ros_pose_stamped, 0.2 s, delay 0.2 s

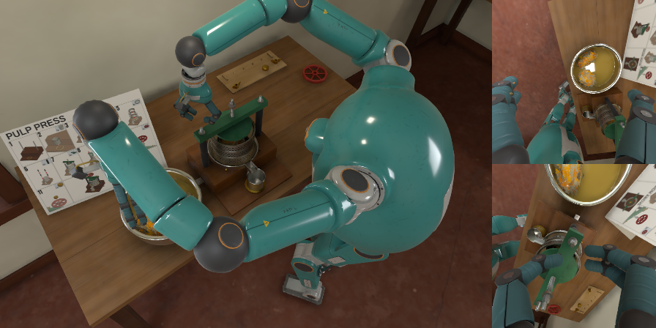R 492 95 308, -1 2 -100, 100 0 -1, 28, tips 0 -23 130, 12 22 130, -12 22 131. L 498 405 391, 0 0 -100, 71 -70 0, 126, tips 0 88 137, 12 -87 139, -12 -87 139. Base. Camera 108 682 1104, 21 -52 -83, -92 -40 2
right_pose: {position: {x: 0.4916, y: 0.0948, z: 0.3077}, orientation: {x: -0.706, y: -0.709, z: -0.003, w: 0.008}}
right_gripper: {position: 0.0282}
right_thumb: {thumb_x: 0.0000, thumb_y: -0.0234, thumb_z: 0.1296}
right_index: {index_x: 0.0115, index_y: 0.0218, index_z: 0.1305}
right_middle: {middle_x: -0.0115, middle_y: 0.0220, middle_z: 0.1308}
left_pose: {position: {x: 0.4977, y: 0.4054, z: 0.3909}, orientation: {x: -0.922, y: -0.386, z: 0.000, w: 0.001}}
left_gripper: {position: 0.1261}
left_thumb: {thumb_x: 0.0000, thumb_y: 0.0880, thumb_z: 0.1372}
left_index: {index_x: 0.0115, index_y: -0.0868, index_z: 0.1391}
left_middle: {middle_x: -0.0115, middle_y: -0.0867, middle_z: 0.1386}
base: {forward: 0.0000, left: 0.0000, turn_left: 0.000}

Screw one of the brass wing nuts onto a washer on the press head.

right_pose: {position: {x: 0.4915, y: 0.0947, z: 0.3115}, orientation: {x: -0.706, y: -0.709, z: -0.003, w: 0.008}}
right_thumb: {thumb_x: 0.0000, thumb_y: -0.0238, thumb_z: 0.1299}
right_index: {index_x: 0.0115, index_y: 0.0219, index_z: 0.1304}
right_middle: {middle_x: -0.0115, middle_y: 0.0224, middle_z: 0.1301}
left_pose: {position: {x: 0.4977, y: 0.4054, z: 0.3918}, orientation: {x: -0.922, y: -0.386, z: -0.001, w: 0.000}}
left_thumb: {thumb_x: 0.0000, thumb_y: 0.0874, thumb_z: 0.1379}
left_index: {index_x: 0.0115, index_y: -0.0863, index_z: 0.1394}
left_middle: {middle_x: -0.0115, middle_y: -0.0861, middle_z: 0.1383}
base: {forward: 0.0001, left: 0.0002, turn_left: 0.000}
